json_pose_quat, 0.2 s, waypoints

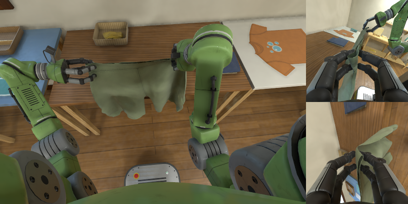R 493 -135 398, 65 5 -76, -76 4 -64, 0, tips 19 -9 148, 18 7 147, -18 6 148, -18 -8 147. L 489 189 367, 11 -98 -19, -94 -16 29, 0, tips 18 6 145, 18 -10 145, -18 -8 141, -18 8 141. Base. Head -5 62. Camera 97 -5 814, 47 -4 -88, -9 -100 0
{"right": {"position": [0.493, -0.135, 0.398], "rotation": [0.266, -0.657, 0.670, -0.221], "gripper": 0.000, "thumb": [0.019, -0.009, 0.148], "index": [0.018, 0.007, 0.147], "middle": [-0.018, 0.006, 0.148], "ring": [-0.018, -0.008, 0.147]}, "left": {"position": [0.489, 0.189, 0.367], "rotation": [0.490, 0.646, -0.423, 0.403], "gripper": 0.000, "thumb": [0.018, 0.006, 0.145], "index": [0.018, -0.010, 0.145], "middle": [-0.018, -0.008, 0.141], "ring": [-0.018, 0.008, 0.141]}, "base": [0.000, 0.000, 0.000], "head": [-0.088, 1.082]}

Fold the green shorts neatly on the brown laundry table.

{"right": {"position": [0.490, -0.136, 0.372], "rotation": [0.262, -0.659, 0.671, -0.217], "thumb": [0.019, 0.023, 0.128], "index": [0.018, -0.034, 0.117], "middle": [-0.018, -0.035, 0.117], "ring": [-0.018, 0.032, 0.119]}, "left": {"position": [0.486, 0.189, 0.337], "rotation": [0.507, 0.662, -0.401, 0.379], "thumb": [0.018, -0.009, 0.136], "index": [0.018, 0.005, 0.138], "middle": [-0.018, 0.005, 0.135], "ring": [-0.018, -0.005, 0.134]}, "base": [-0.001, 0.000, 0.000], "head": [-0.091, 1.086]}
